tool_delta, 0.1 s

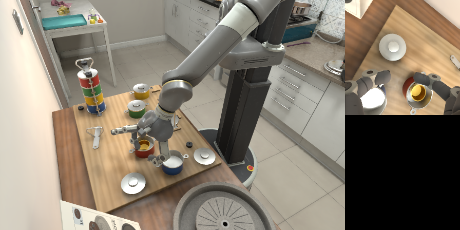R -94 592 493, -40 90 -14, -76 -24 61, 43, tips 0 -34 158, 30 125 157, 0 32 160, -30 120 161. Base. Camera 701, 1 64 77, 100 -1 0

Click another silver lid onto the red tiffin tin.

R523477513495510508499t500500500i500500500m500500500r500505496 B500500500
